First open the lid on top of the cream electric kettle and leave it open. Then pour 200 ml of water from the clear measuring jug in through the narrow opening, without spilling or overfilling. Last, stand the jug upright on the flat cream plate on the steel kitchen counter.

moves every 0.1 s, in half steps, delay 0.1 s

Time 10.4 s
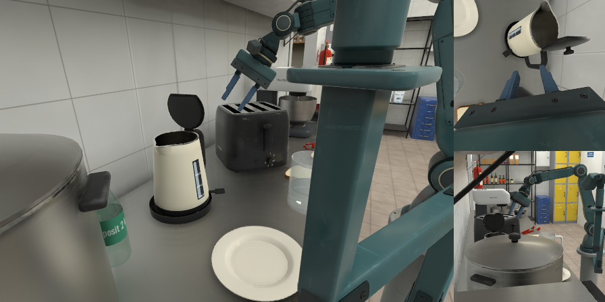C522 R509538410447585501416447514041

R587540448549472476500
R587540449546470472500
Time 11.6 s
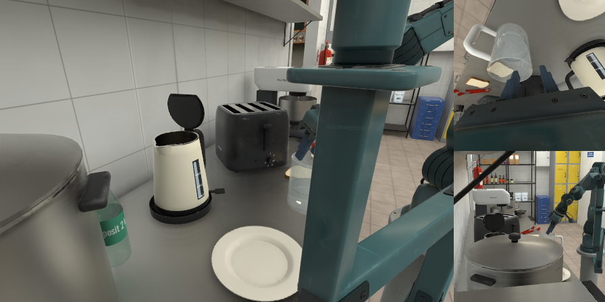C522 R550564387480590539411500453041

hold
hold
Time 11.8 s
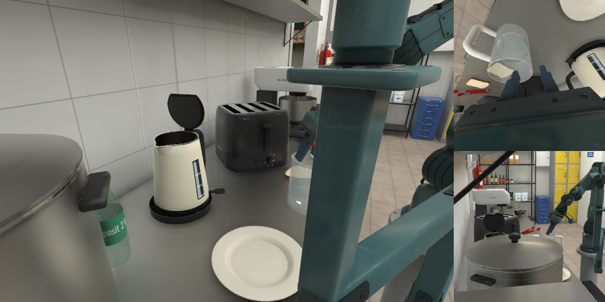C522 R550564388480590539411500454041

R497510503
R495524509
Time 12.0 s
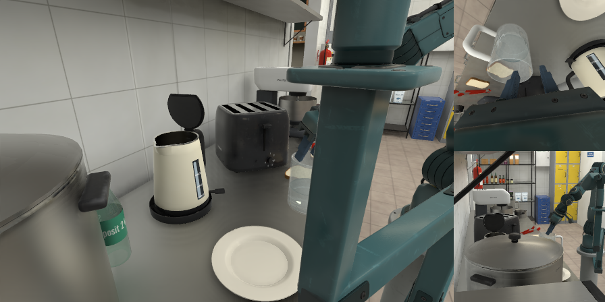C522 R550565388480590539411500454041

R490544518
R488556526
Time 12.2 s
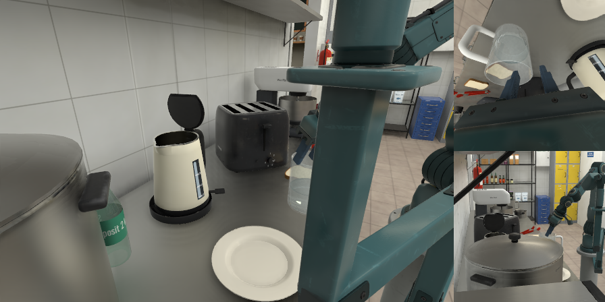C522 R549569390480590539411500454041

R488560526
R487556523
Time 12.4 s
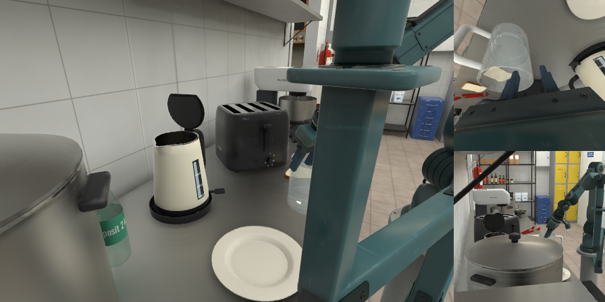C522 R548576393480590539411500454041

R490546520
R491536516
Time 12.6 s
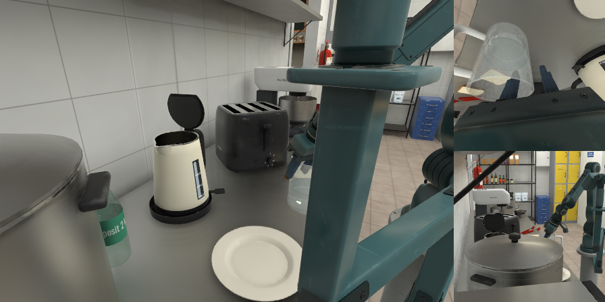C522 R546581395480590539411500454041

R495522509
R498514506
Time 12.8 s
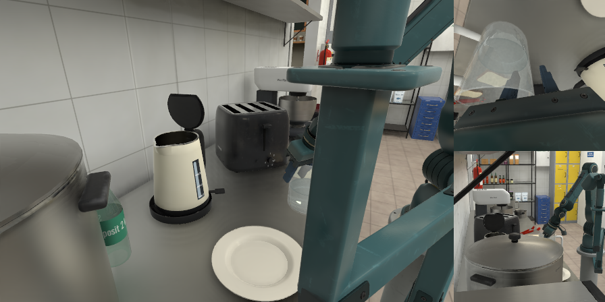C522 R546584396480590539411500454041

hold
hold
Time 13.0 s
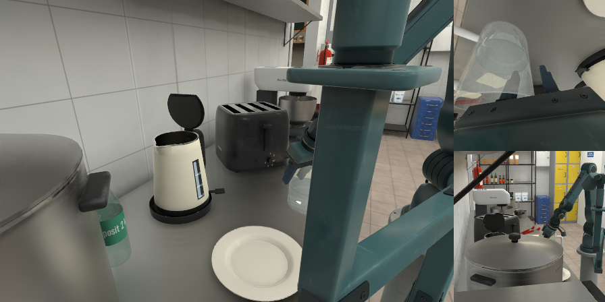C522 R546585396480590539411500454041

hold
R498500499500500500460
R498500499500500500460
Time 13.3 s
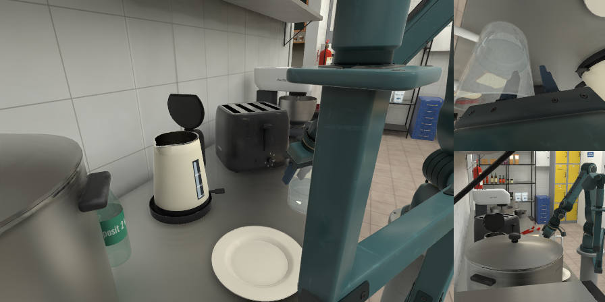C522 R546585396480590539411500454041

R500500500500500500460
hold
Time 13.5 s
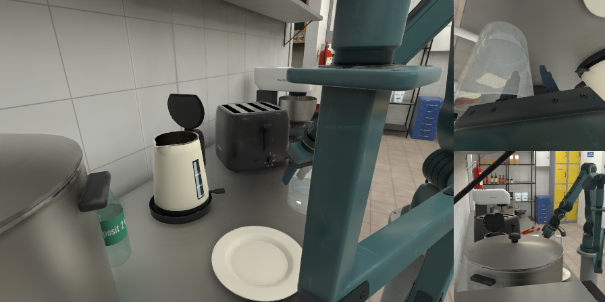C522 R546585396480590539411500454031

R500500500500500500469
hold
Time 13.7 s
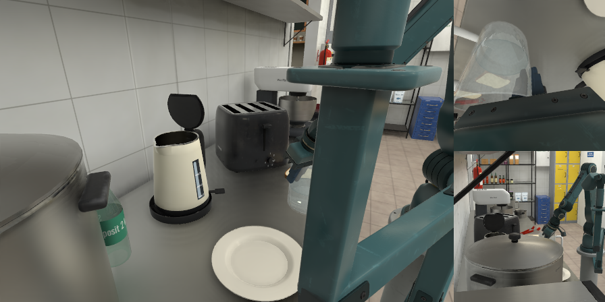C522 R546585396480590539411500454009

hold
hold
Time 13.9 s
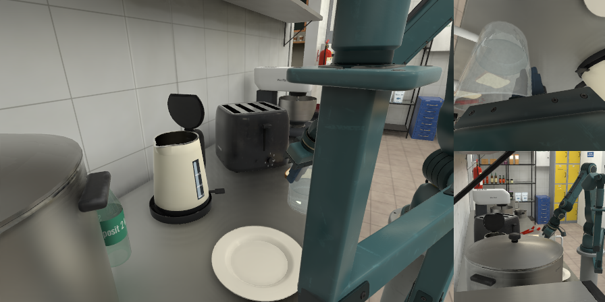C522 R546585396480590539411500454009

hold
hold
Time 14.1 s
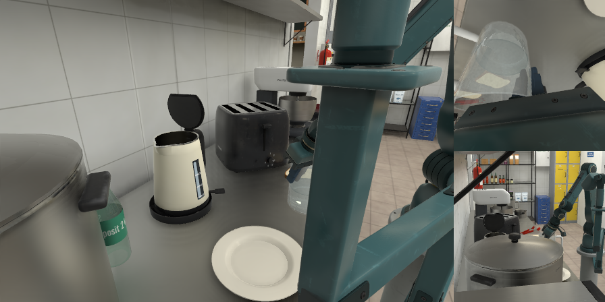C522 R546585396480590539411500454009

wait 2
R500498500
R500494500
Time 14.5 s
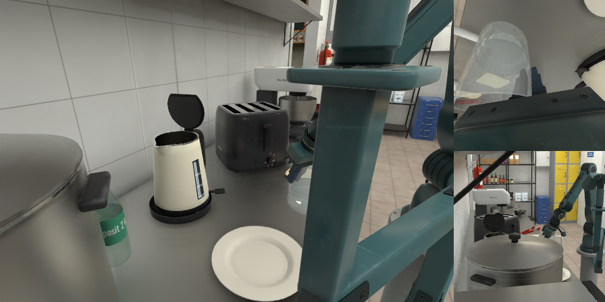C522 R546585396480590539411500454009

R500490500
R498484499
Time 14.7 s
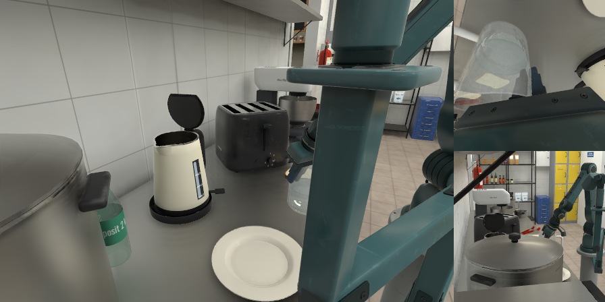C522 R546584396479590539411499454009

R494472500
R488460498
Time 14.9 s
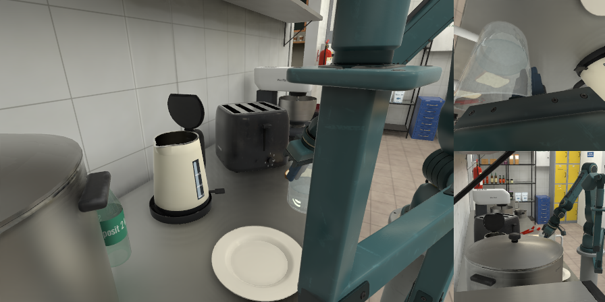C522 R545582396479590539411499454009

R476444495
R467436492
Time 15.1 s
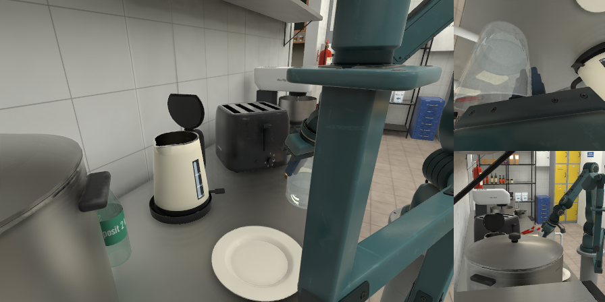C522 R543577396479590539411500454009

R451428489
R441424488
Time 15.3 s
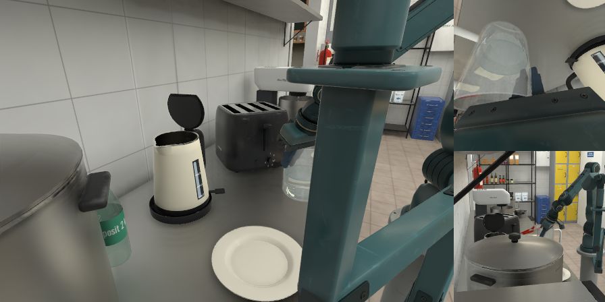C522 R538569395480590539411500454009

R433424486
R427424486
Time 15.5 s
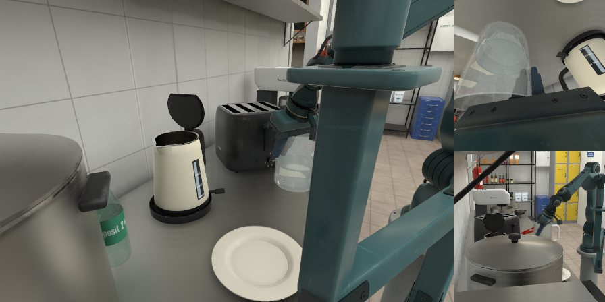C522 R531561393480590539411500454009

R423426486
R421430486500502500500
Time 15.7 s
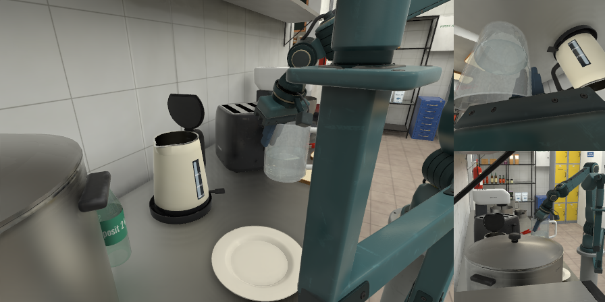C522 R524555392480590539411500454009

R419432485499504504500
R416432487498504508500
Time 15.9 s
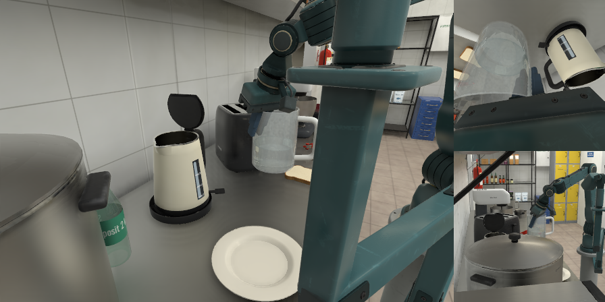C522 R516548390480590538411499455009

R414432488494504513500
R412432487490506518500
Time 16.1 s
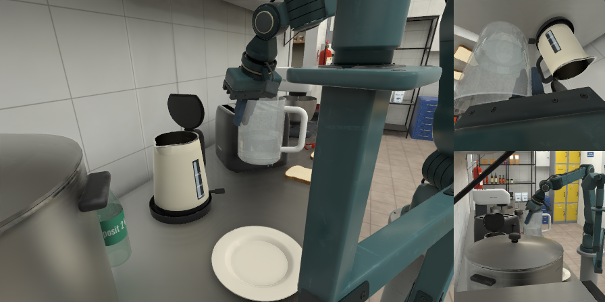C522 R504539388476590536410493457009

R412434487489506522500
R408434486488504524500
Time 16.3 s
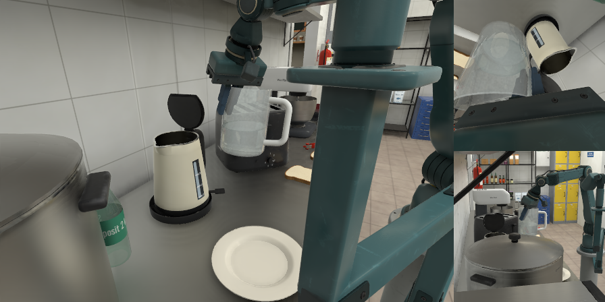C522 R495532387470590533410484460009

R407438488488504524500
R406440492488506524500
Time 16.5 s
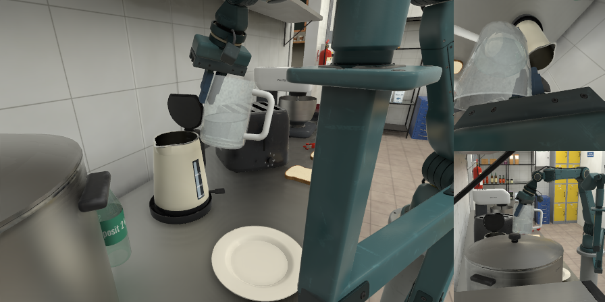C522 R484526385462588529411474463009

R406446494488506524500
R399452496488504526500
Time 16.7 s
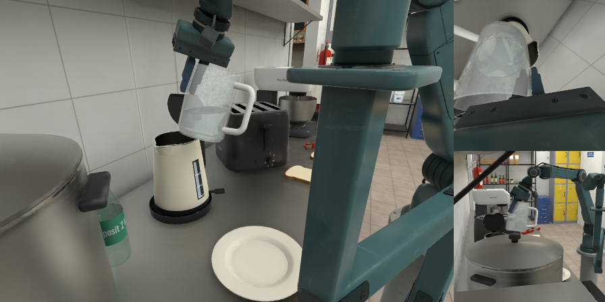C522 R477521385457586526412467465009

R395464501487504527500
R396482510487506527500
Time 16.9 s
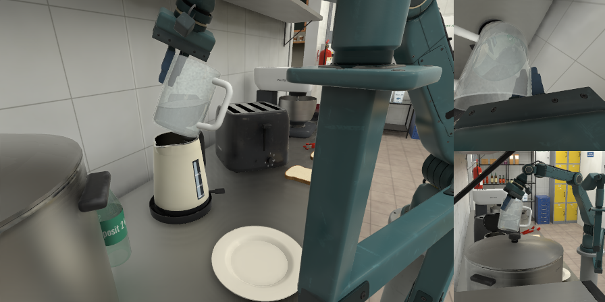C522 R463516385447582522416454470009

R404512519487506529500
R418538523487504529500
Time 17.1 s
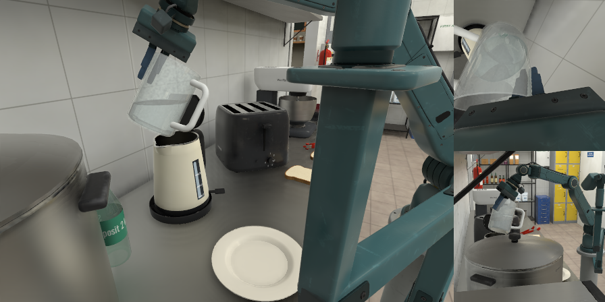C522 R454516386441578520420447473009

R444548525488502526500
R468548522489502522500
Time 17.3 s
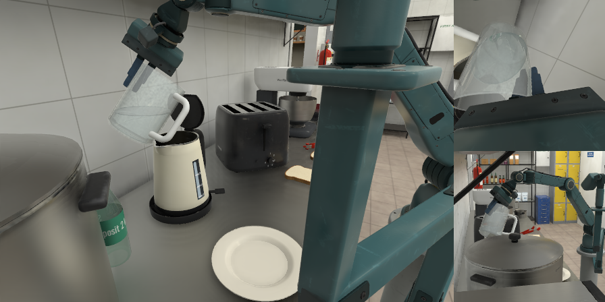C522 R445523389432571517427435478009

R485534514493502517500
R494518506495500509500
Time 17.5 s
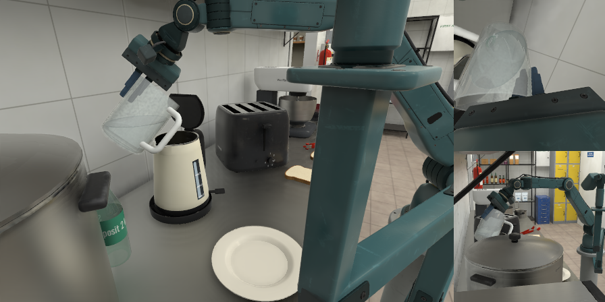C522 R443527391428568515431430480009

R499506502
R501500503
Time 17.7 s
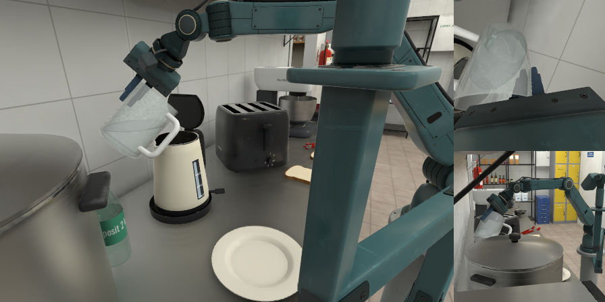C522 R442529391426566514433429481009

hold
hold
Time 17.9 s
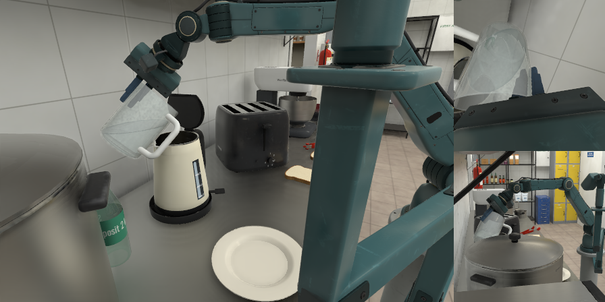C522 R442529391426566514433429481009

R502498501498500506500
R504498501495500511500
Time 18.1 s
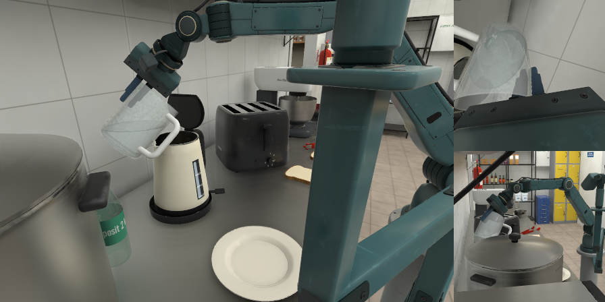C522 R442529391425565514434427481009

R508496502493500517500
R510496503490500520500
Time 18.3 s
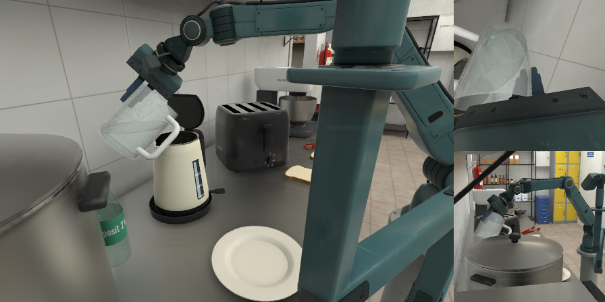C522 R443529392421560512438423483009

R511494504490500520500
R511494505489500522500
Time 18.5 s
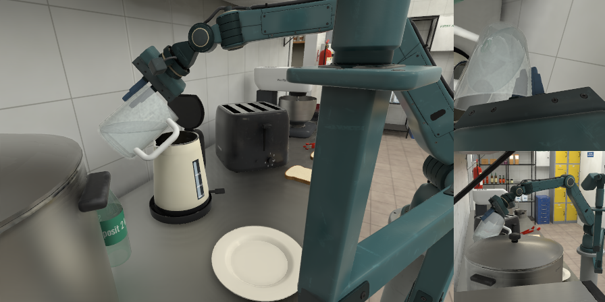C522 R444529392418556510443419486009

R511494504489500522500
R513494506489500522500
